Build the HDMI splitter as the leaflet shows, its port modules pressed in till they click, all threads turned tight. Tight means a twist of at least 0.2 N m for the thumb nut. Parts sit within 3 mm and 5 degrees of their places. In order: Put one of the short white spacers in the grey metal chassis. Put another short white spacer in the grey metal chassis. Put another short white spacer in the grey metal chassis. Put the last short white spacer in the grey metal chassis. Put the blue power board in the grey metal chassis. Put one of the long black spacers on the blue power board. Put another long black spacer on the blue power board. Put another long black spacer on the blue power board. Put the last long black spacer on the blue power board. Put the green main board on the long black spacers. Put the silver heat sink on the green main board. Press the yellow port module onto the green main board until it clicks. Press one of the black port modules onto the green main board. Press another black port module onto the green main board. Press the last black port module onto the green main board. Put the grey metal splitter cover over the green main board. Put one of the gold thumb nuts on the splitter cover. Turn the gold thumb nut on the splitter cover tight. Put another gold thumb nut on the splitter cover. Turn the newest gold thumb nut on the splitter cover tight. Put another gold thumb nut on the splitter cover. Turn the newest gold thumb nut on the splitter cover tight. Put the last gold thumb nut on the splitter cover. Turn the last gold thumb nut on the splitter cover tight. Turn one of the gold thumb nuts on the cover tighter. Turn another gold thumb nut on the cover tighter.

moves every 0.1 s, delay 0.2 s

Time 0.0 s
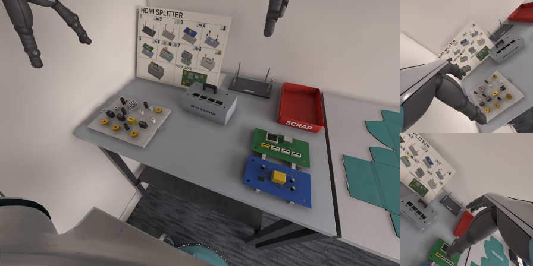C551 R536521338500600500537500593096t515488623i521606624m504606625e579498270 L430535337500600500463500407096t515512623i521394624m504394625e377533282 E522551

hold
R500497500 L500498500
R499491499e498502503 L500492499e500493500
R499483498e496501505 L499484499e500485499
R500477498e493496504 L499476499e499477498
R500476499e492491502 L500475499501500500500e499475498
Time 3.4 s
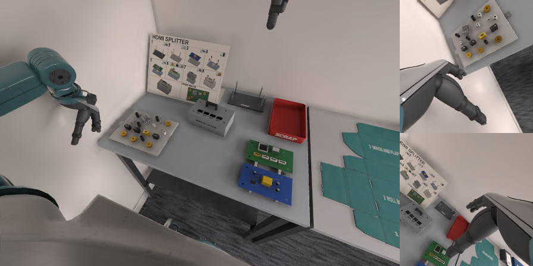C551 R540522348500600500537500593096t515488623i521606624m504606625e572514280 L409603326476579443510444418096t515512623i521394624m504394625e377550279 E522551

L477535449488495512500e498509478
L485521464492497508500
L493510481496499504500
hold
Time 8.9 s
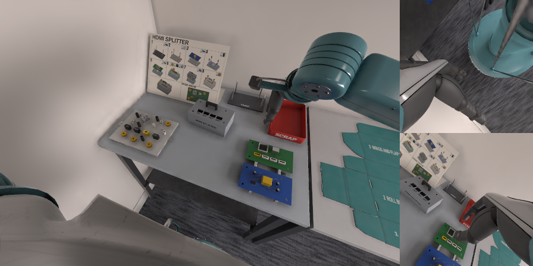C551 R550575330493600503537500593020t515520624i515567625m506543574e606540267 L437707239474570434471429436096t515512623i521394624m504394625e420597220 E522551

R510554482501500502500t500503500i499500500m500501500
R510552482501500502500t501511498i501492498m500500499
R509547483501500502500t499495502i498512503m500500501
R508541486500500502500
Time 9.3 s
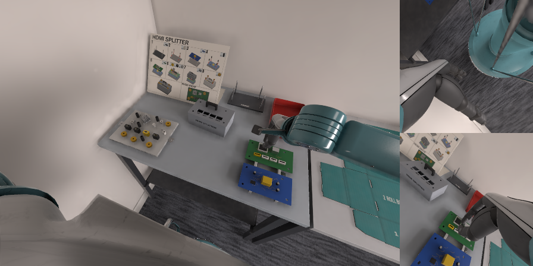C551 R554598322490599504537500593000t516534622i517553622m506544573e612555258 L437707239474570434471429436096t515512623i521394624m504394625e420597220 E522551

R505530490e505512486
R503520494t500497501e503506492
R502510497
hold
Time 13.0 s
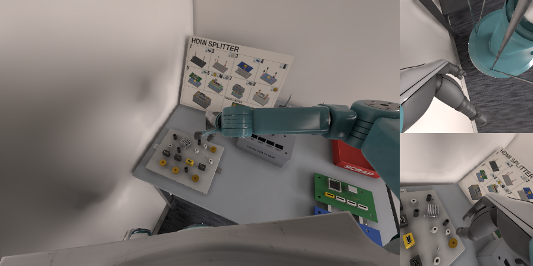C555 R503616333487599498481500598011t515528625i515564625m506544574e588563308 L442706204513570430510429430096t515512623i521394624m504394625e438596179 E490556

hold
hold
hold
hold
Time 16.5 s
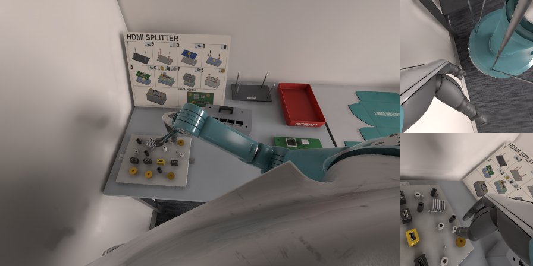C557 R475626329488599494456500590011t515528625i515564625m506544574e559601290 L451705190531570436528429435096t515512623i521394624m504394625e454595165 E474557

R500518500
R500510500
hold
hold
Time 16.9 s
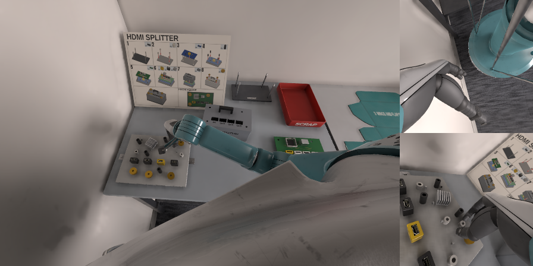C557 R475635329488599494456500590011t515528625i515564625m506544574e560603287 L451705190531570436528429435096t515512623i521394624m504394625e454595165 E474557

Rt500504500i500498500
Rt500507500i500496500
hold
Rt500506499i500496500
Rt500506499i501496500
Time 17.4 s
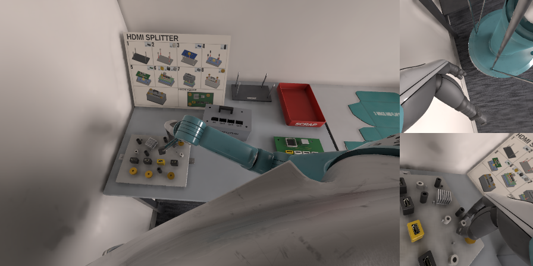C557 R475635329488599494456500590008t515530625i515563625m506544574e560603286 L451705190531570436528429435096t515512623i521394624m504394625e454595165 E474557

Rt500503500i500498500
Rt500503499i500497499
Rt501507498i501493498m500500497
R500499500t501510496i502490496
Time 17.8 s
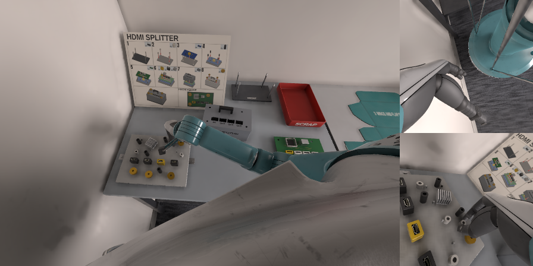C557 R475635329488599494456500590002t515535625i516560626m506544574e560603286 L451705190531570436528429435096t515512623i521394624m504394625e454595165 E474557

R500491500m500500497
R502480500t501510497i501490497m500500497
R510469501500502500500m500500497
R520463504500504500500m500500497
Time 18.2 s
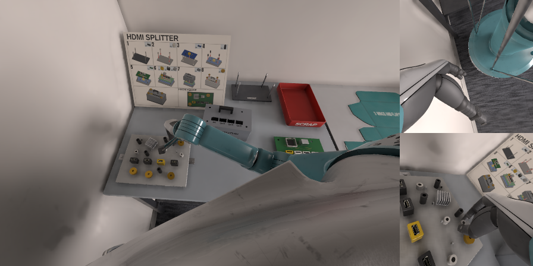C557 R475633329488599494456500590001t515536624i516559625m506544571e560603287 L451705190531570436528429435096t515512623i521394624m504394625e454595165 E474557

R529464512500505500500m500500497
R536469520500505500500
R539475527499506500500m500500497
R539479531499506500500
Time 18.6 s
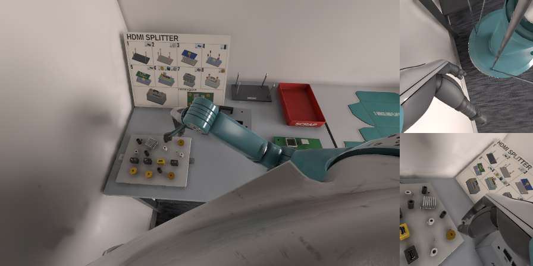C557 R485618332487599495461500592001t515536624i516559625m506544568e563601290 L452705190531570436528429435096t515512623i521394624m504394625e454595165 E474557

R539483534500505499500m500500497e524487515
R538486535500505499500e525486514
R538489537500506500500
R538491538500506500500m500501498
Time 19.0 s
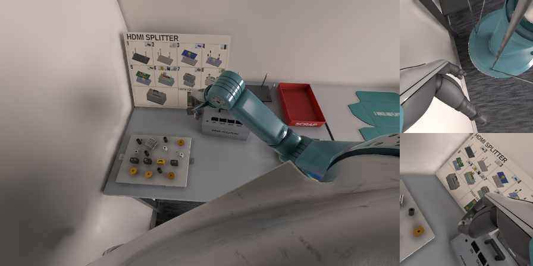C557 R499611343487599495467500594001t515536624i516559625m506544565e573597295 L452705190531570436528429435096t515512623i521394624m504394625e454595165 E474557

R537493539500506500500
R537494540501506500500
R536495540501506500500
R536496540500505499500
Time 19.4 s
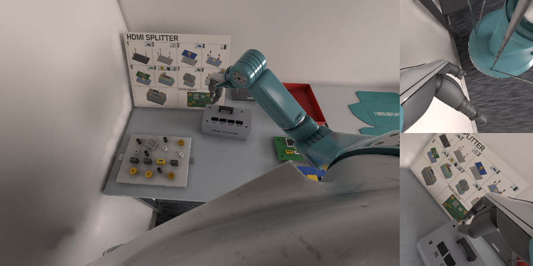C557 R515607359486599496475501597001t515536624i516559625m506545563e581591299 L451705190531570436528429435096t515512623i521394624m504394625e454595165 E474557

R535497542500505499500
R534498542501506500500
R533500543501506500500
R532501543500506500500
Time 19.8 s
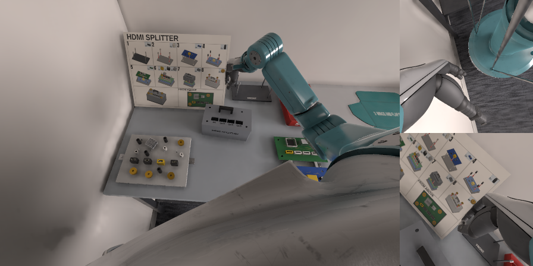C557 R532605379487599497484501599001t515536624i516559625m506545562e585586304 L451705190531570436528429435096t515512623i521394624m504394625e454595165 E474557

R530503545500506500500
R527505545501505500500
R520507541501505500500
R512509535501504499500
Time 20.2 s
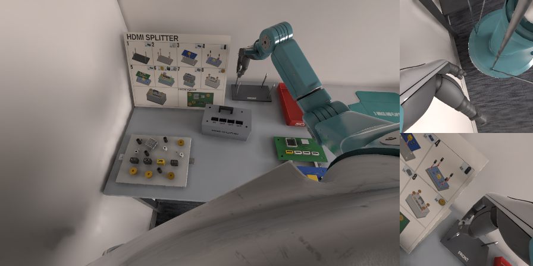C557 R545605398486599498492501600001t515536624i516559625m506545562e584580310 L451705190531570436528429435096t515512623i521394624m504394625e454595165 E474557

R504510524501503499500
R499509514
R497506505
hold
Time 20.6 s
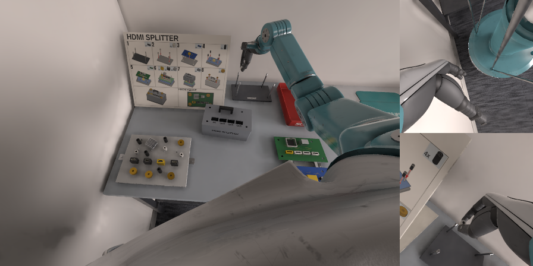C557 R550609410486599499497501600001t515536624i516559625m506545562e578575318 L452705190531570436528429435096t515512623i521394624m504394625e454595165 E474557

R500500500
hold
R500501500
R499502501
R498504502
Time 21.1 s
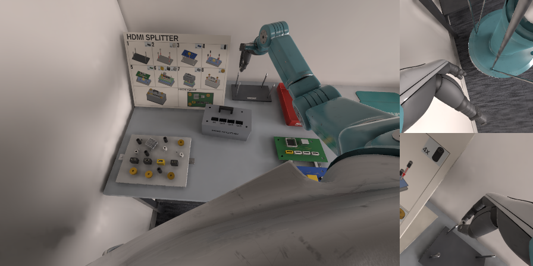C557 R549610411486599500498500600001t515536624i516559625m506545562e577574318 L451705190531570436528429435096t515512623i521394624m504394625e454595165 E474557

R498505502
R498506501
R498506501
R498506501
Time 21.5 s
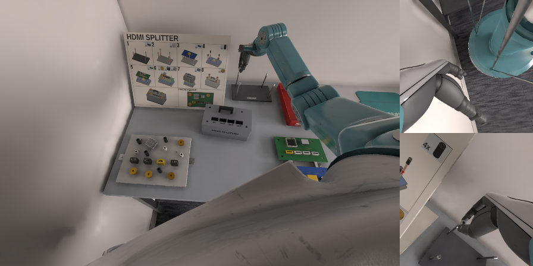C557 R549612412486599500498500600001t515536624i516559625m506545562e576575319 L451705190531570436528429435096t515512623i521394624m504394625e454595165 E474557

R499505501
R500506500
R500506500
R500506500
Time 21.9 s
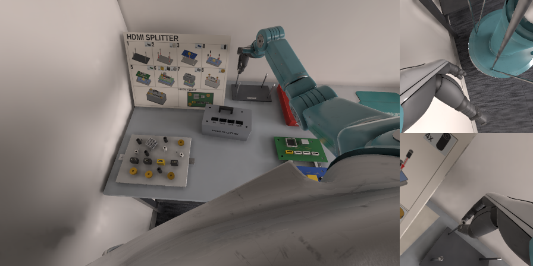C557 R548614412486599500498500600001t515536624i516559625m506545562e575575319 L451705190531570436528429435096t515512623i521394624m504394625e454595165 E474557

R500506500
R500506500t503510497
R500504500
hold
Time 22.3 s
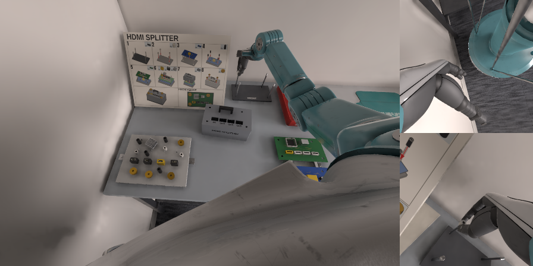C557 R548617412486599500498500600001t515536624i516559625m506545562e575576318 L451705190531570436528429435096t515512623i521394624m504394625e454595165 E474557

hold
hold
R500509500
R500519500
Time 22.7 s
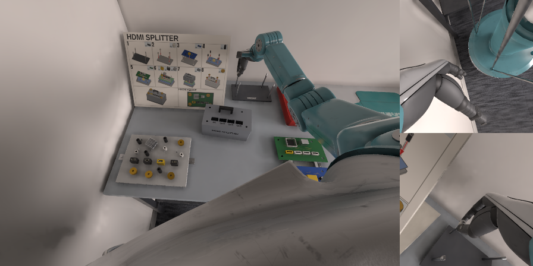C557 R548617412486599500498500600001t516536624i516559625m506545562e575576318 L451705190531570436528429435096t515512623i521394624m504394625e454595165 E474557

R500528500
R500531500
R500528500
R500521500t500510497
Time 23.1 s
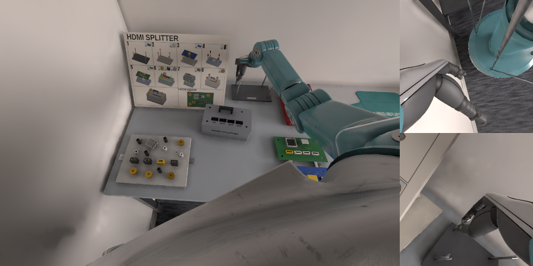C557 R548626412486599500497500600001t516536624i516559625m506545562e573577318 L451705190531570436528429435096t515512623i521394624m504394625e454595165 E474557

R500515500
R500511500
R500506500
hold
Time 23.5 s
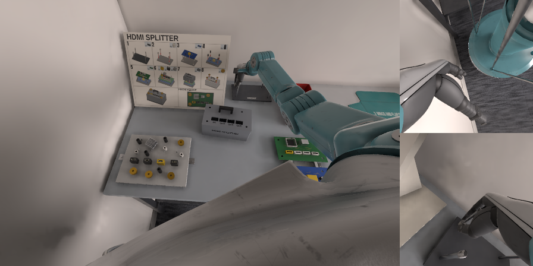C557 R548634412486599500498500600001t516536624i516559625m506545562e570578318 L451705190531570436528429435096t515512623i521394624m504394625e454595165 E474557

hold
Rt501507498i501492497
Rt500502499i500497499
Rt500499500i500501500
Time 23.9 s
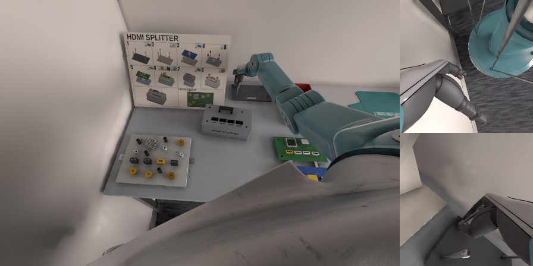C557 R548635412486599500498500600001t515536624i516559625m507545562e570578318 L451705190531570436528429435096t515512623i521394624m504394625e454595165 E474557

Rt500499500i500502500
Rt500499500i500502500
Rt500498500i499502500
Rt500494500i499505500m500500502
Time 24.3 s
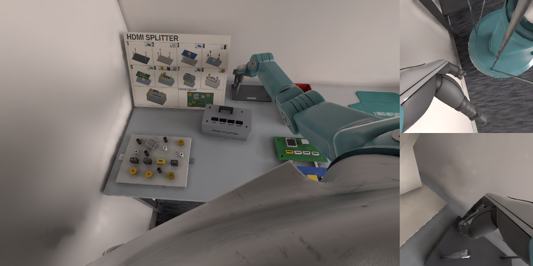C557 R548635412486599500498500600004t515534624i516561625m506545562e570578318 L451705190531570436528429435096t515512623i521394624m504394625e454595165 E474557

hold
Ri500503500m500499507
Rm500497506
R500499500m500499507
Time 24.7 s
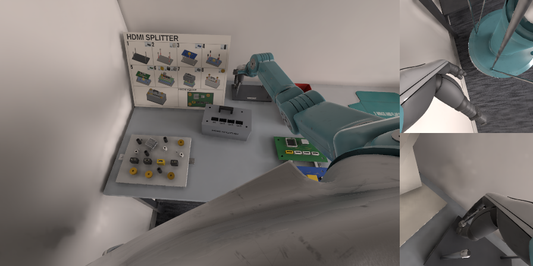C557 R548635412486599500498500600010t515530624i515565625m507545564e570578318 L451705190531570436528429435096t515512623i521394624m504394625e454595165 E474557

R500490500m500501504
R500479500m500501504
R500468500
R501463500
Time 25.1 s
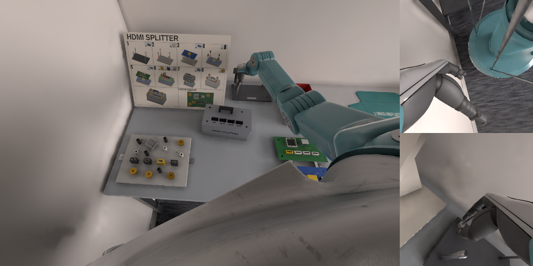C557 R548633412486599500498500600012t515528624i515566625m507544572e570578318 L451705190531570436528429435096t515512623i521394624m504394625e454595165 E474557

R501460499m500500501
R501461495
R500467480
R499474463
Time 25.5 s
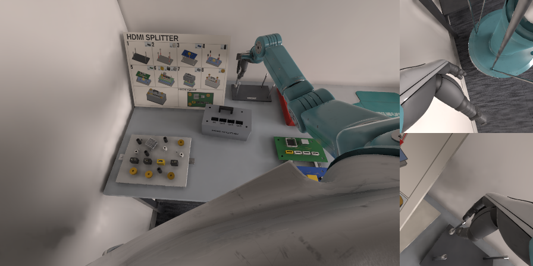C557 R549619412486599500498500600011t515528624i515566625m507544574e574576318 L451705190531570436528429435096t515512623i521394624m504394625e454595165 E474557

R491481451
R483488448
R476494448e515514477
R473497448
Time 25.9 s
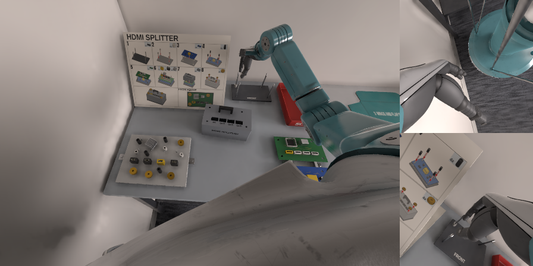C557 R546607396486599501498499600011t515528624i515566625m507544574e583580311 L451705190531570436528429435096t515512623i521394624m504394625e454595165 E474557

R471499448
R470500450
R469502451
R468504451
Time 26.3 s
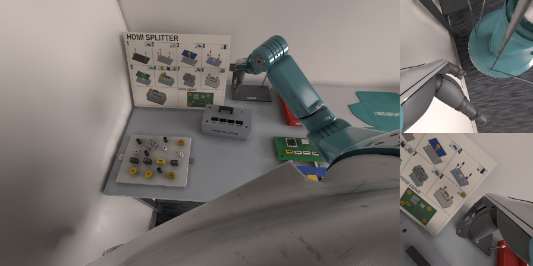C557 R537605377486599501498499600011t515528624i515566625m507544574e588586301 L451705190531570436528429435096t515512623i521394624m504394625e454595165 E474557

R467505452
R466506453
R465508454
R464510455
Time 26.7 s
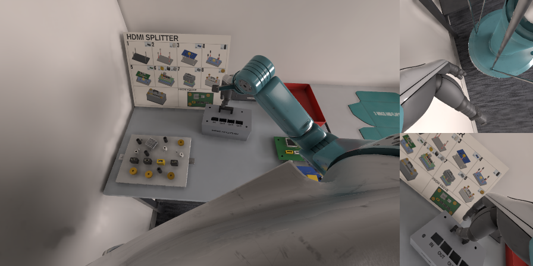C557 R522606354486599500498499600011t515528624i515566625m507544574e584593295 L451705190531570436528429435096t515512623i521394624m504394625e454595165 E474557

R464512456
R464513457
R463515459e474512485
R462518462e474510485
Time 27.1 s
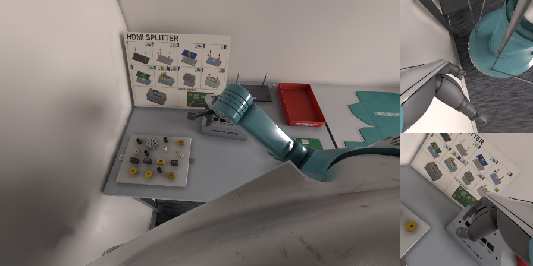C557 R507611335486599500498499600011t515528624i515566625m507544574e575600288 L451705190531570436528429435096t515512623i521394624m504394625e454595165 E474557

R465519467e475509484
R470518473e479507485
R478514481
R486510488
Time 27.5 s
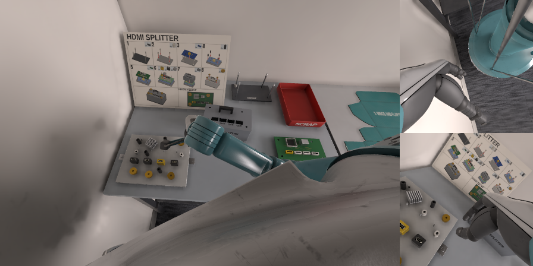C557 R494617321486599500498500600011t515528624i515566625m507544574e564604282 L452705190531570436528429435096t515512623i521394624m504394625e454595165 E474557

R493505494
hold
hold
hold
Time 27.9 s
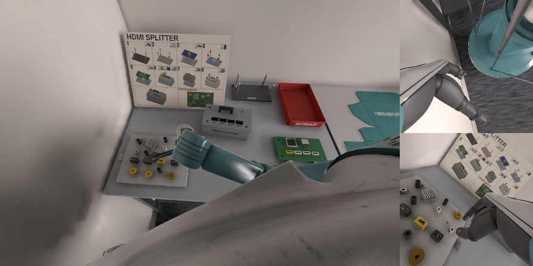C557 R487622315486599500498500600011t515528624i515566625m507544574e559606278 L452705190531570436528429435096t515512623i521394624m504394625e454595165 E474557

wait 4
R499509499
R497519498
R497525498
R497527499
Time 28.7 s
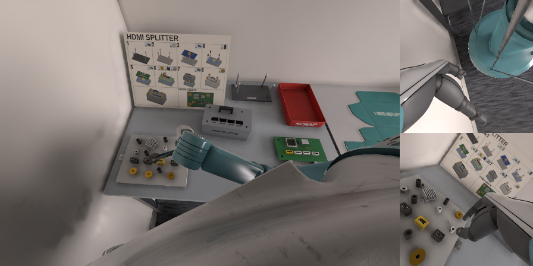C557 R487623315486599500498500600011t515528624i515566625m507544574e560606278 L451705190531570436528429435096t515512623i521394624m504394625e454595165 E474557

R499523499
R500516500
R500509500
hold
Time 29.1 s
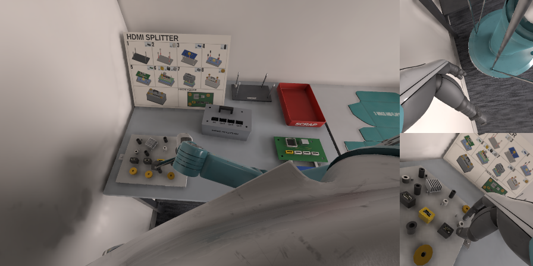C557 R485634315486599500498500600011t515528624i515566625m507544574e562606274 L451705190531570436528429435096t515512623i521394624m504394625e454595165 E474557

hold
Rt500503500i500497500
Rt500505500i500495500
Ri500495500
Rt500505500i500495500
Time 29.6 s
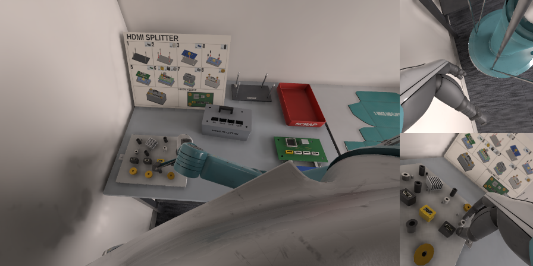C557 R485635315486599500498500600010t515529624i515565625m507544574e562606274 L451705190531570436528429435096t515512623i521394624m504394625e454595165 E474557

Rt500504500i501495500
Rt500504500i501495500
Rt500501500i500497500
Rt500505498i500496498
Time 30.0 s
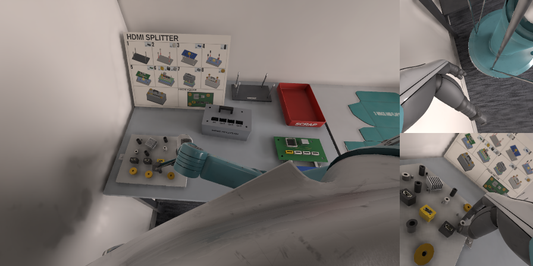C557 R485635315486599500498500600003t515533625i516559626m507544574e562606274 L451705190531570436528429435096t515512623i521394624m504394625e454595165 E474557

Rt501509497i501492497m500500497
Rt501512496i502490496
R500499500t501510497m500500497
R500490500t501510497m500500497e498499505
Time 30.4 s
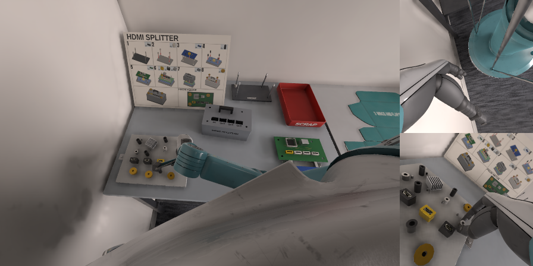C557 R485635315486599500498500600001t515534624i516558625m507544573e562606274 L451705190531570436528429435096t515512623i521394624m504394625e454595165 E474557

R501478502500501500500m500500497e496498508
R509468509500502500500m500500497e497497512
R518462517500503500500
R527466526500504500500m500500497
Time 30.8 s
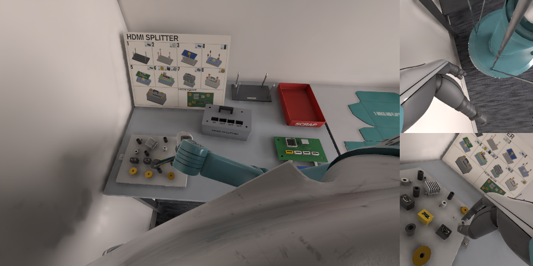C557 R486630315486599500498500600001t515534624i516557625m507544569e562606276 L451705190531570436528429435096t515512623i521394624m504394625e454595165 E474557

R533472533500504500500
R538479537500504500500
R539482538500504500500m500500497e524490518
R540486539500504500500e526488517
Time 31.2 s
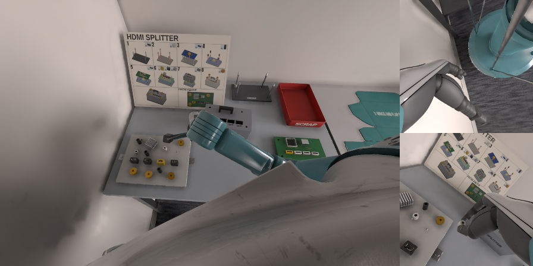C557 R496617325486599501503500600001t515534624i516557625m507544566e565604282 L451705190531570436528429435096t515512623i521394624m504394625e454595165 E474557

R540488539500504499500e526488515
R541491539500504499500m500501499
R541492539500504500500
R541493540501504500500
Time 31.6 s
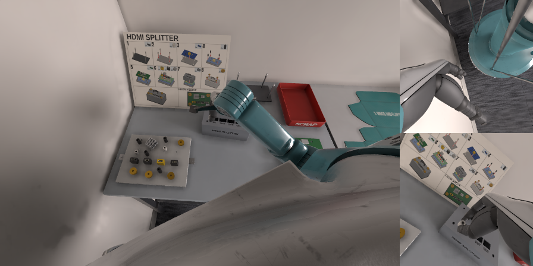C557 R515610343486599501509500600001t515534624i516557625m507544563e575599289 L451705190531570436528429435096t515512623i521394624m504394625e454595165 E474557

R541494540501505500500
R540495540500505500500
R540496539500504500500
R541497539501504499500
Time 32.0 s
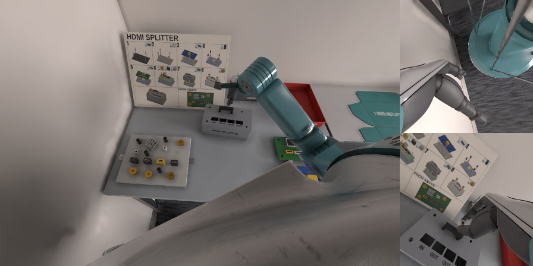C557 R532607360486599502516500599002t515534624i516557625m507545563e584594293 L451705190531570436528429435096t515512623i521394624m504394625e454595165 E474557

R542498540501504499500
R541498540500504500500e512484512
R541499540500504500500
R541500540501504500500
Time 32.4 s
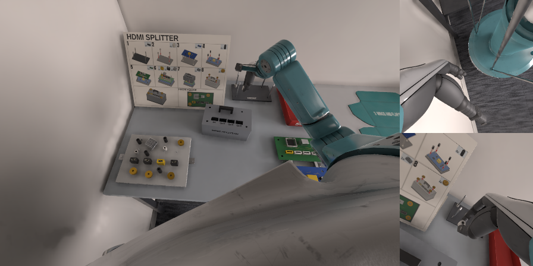C557 R549606377486599503521500598002t515534624i516557625m507545563e590589297 L451705190531570436528429435096t515512623i521394624m504394625e454595165 E474557

R541501539501504500500
R541503539501504500500
R540504539501504500500
R536506535500504499500
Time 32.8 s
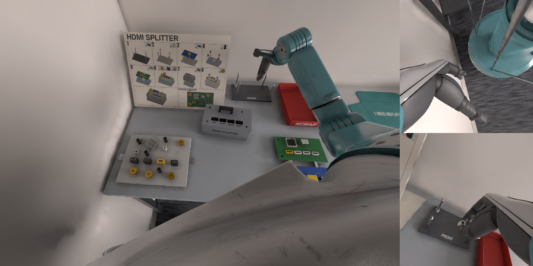C557 R565606392486599503526501597002t515534624i516557625m507545563e593582303 L451705190531570436528429435096t515512623i521394624m504394625e454595165 E474557

R530508530500504499500
R520510520t502510497
R510511511
R503508504
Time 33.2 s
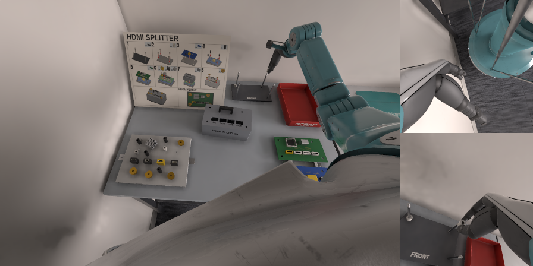C557 R581609408486599504532501595002t515534624i516557625m507545563e590575311 L451705190531570436528429435096t515512623i521394624m504394625e454595165 E474557

hold
hold
hold
hold
hold
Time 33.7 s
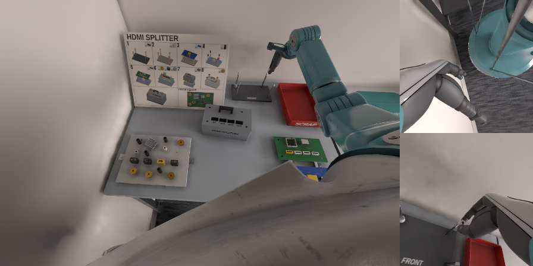C557 R583612410487599504532500595002t516534624i516557625m507545563e589574313 L451705190531570436528429435096t515512623i521394624m504394625e454595165 E474557

R498502500
R497504501501500499500
R497505501
R498505501
R499505501
